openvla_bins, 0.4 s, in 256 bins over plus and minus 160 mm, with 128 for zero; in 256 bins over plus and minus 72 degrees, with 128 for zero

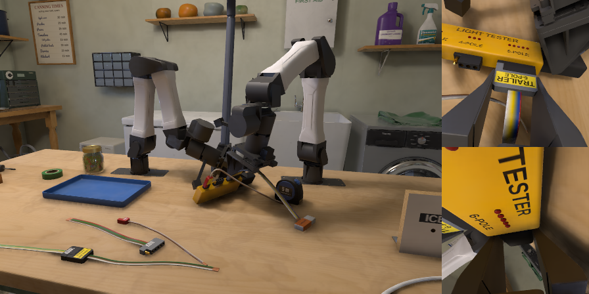R 62 100 871, 91 42 -4, -33 76 56, 36. L 43 66 805, -19 88 43, 74 -16 66, 48. Camera 333, 0 -97 -24

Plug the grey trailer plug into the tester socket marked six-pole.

129 128 127 128 128 128 87 128 128 128 128 128 128 234
